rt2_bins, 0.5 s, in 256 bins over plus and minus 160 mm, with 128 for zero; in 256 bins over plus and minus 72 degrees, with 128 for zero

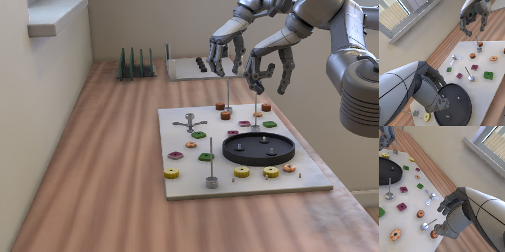R 608 -361 141, 0 0 -100, 92 39 -1, 32, tips 15 27 134, 26 75 135, 7 75 135, -11 44 72. L 552 -71 160, -1 1 -100, -91 42 1, 32, tips 15 -26 134, 25 -75 135, 7 -75 135, -11 -44 72. Base. Camera 824 1085 473, -7 -94 -32, -100 8 -3

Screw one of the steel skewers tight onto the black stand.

0 128 128 128 128 128 128 176 128 128 128 128 128 128 128 128 128 128 128 128 134 51 116 128 128 120 177 128 128 128 128 128 128 128 128 128 128 128 128 128 128 128
